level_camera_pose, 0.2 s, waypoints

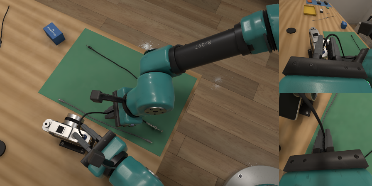R -77 666 205, -60 80 1, -12 -10 99, 3. L -135 579 128, -75 7 65, 66 1 76, 16. Camera 712, 0 93 38, 100 0 0
R481667301440580501488490599003 L466645282425507565566501576016

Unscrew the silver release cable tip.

R481667301440580501488490599000 L466644281437507577578501563016
